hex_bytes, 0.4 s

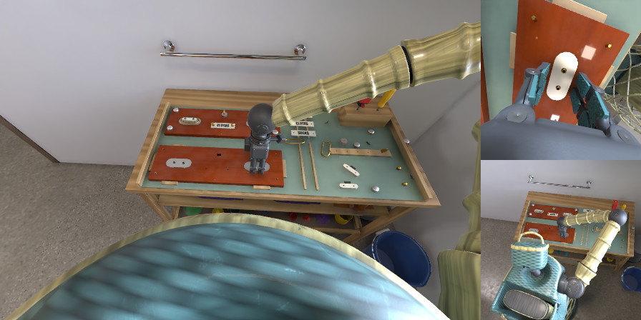R 61 651 433, -1 100 1, -5 1 -100, 50. Base. Camera 700, 0 82 57, 100 0 0

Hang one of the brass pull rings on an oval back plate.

94C74A5F07FF7FB667974800800800
